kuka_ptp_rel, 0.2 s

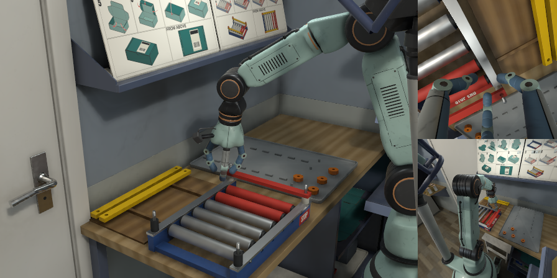R joints -4 3 109 -5 49 74, 434 14 957, 13 -4 -99, 37 -92 9, 40, tips 0 -28 146, 24 14 146, -24 14 146. Torso joints 166. Base. Camera -49 1118 1527, 40 -84 -37, -90 -43 -1

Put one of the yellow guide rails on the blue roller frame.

PTP_REL {A1 -2.19, A2 6.04, A3 -5.63, A4 -2.85, A5 -3.81, A6 -8.75}
GRIP(40.0)
